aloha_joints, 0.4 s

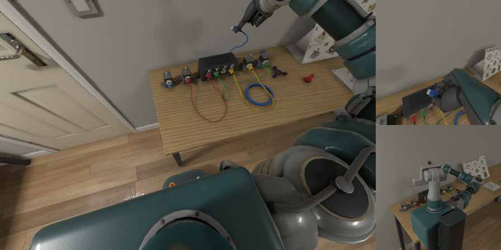R joints 85 75 -68 107 61 -76 86, 581 -358 281, 31 30 -90, 69 -72 0, 4, tips 15 33 124, 16 58 125, 7 45 63, -10 43 56, -21 42 51. Torso joints 661. Base. Camera 111 -22 560, 41 -11 -91, -27 -96 0
[1.482, 1.314, -1.189, 1.861, 1.071, -1.329, 1.500, 0.04, 0.015, 0.033, 0.124, 0.016, 0.058, 0.125, 0.007, 0.045, 0.063, -0.010, 0.043, 0.056, -0.021, 0.042, 0.051, 0.661, 0.000, 0.000, 0.000]

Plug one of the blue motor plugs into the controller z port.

[1.446, 1.456, -1.178, 1.960, 0.991, -1.438, 1.715, 0.00, 0.017, 0.051, 0.118, 0.019, 0.040, 0.118, 0.007, 0.045, 0.063, -0.010, 0.043, 0.055, -0.021, 0.042, 0.051, 0.661, 0.000, 0.000, 0.000]
